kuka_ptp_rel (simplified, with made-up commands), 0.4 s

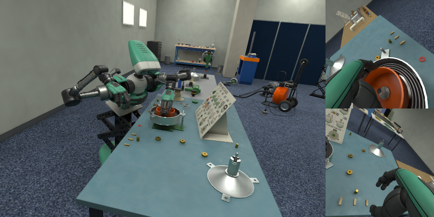R joints 130 114 -65 125 103 -83 14, 402 -426 208, 16 9 -98, 99 0 16, 44, tips 15 17 125, 24 76 125, 6 77 125, -10 40 66, -21 39 60. L joints 131 20 -89 101 100 -60 19, 478 -127 117, -4 1 -100, -41 91 3, 96, tips 16 24 117, 21 -108 122, 4 -109 125, -12 -106 122, -28 -101 104. Torso joints 79. Base. Camera 1116 -1122 598, -51 78 -37, 82 57 8

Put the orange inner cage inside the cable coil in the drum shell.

R: GRIP(43.9)
L: PTP_REL {A1 -1.55, A2 0.30, A3 -1.24, A4 1.36, A5 -2.28, A6 1.58, A7 0.96}
L: SET_thumb({thumb_x 3.9, thumb_y 4.6, thumb_z -2.2})
L: SET_index({index_x 0.4, index_y -6.4, index_z -1.6})
L: SET_middle({middle_x -0.4, middle_y -11.1, middle_z -1.2})
L: SET_ring({ring_x -1.0, ring_y -6.1, ring_z -1.1})
